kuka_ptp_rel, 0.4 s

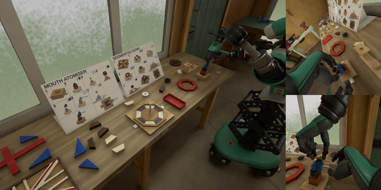R joints 80 43 -84 132 1 -58 118, 495 69 134, 34 70 -63, 91 -6 42, 15, tips 15 26 124, 15 68 126, 6 44 74, -10 40 66, -22 40 60. L joints 141 19 -121 97 108 -106 153, 497 126 163, 0 0 -100, 1 -100 0, 27, tips 15 -25 125, 24 -68 126, 6 -68 126, -10 -40 66, -21 -39 60. Torso joints 156. Base. Camera -31 1365 789, 56 -54 -63, -69 -72 1

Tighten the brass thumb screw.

R: PTP_REL {A1 0.01, A2 -0.03, A3 0.00, A4 0.02, A5 -0.01, A6 -0.05, A7 -0.01}
R: GRIP(14.0)
L: PTP_REL {A1 0.34, A2 0.67, A3 0.32, A4 1.57, A5 -1.66, A6 0.79, A7 -2.30}
L: GRIP(14.2)
L: SET_thumb({thumb_x -0.1, thumb_y -7.4, thumb_z 0.0})
L: SET_index({index_x -0.1, index_y 7.0, index_z 0.1})
L: SET_middle({middle_x 0.0, middle_y 6.9, middle_z 0.1})
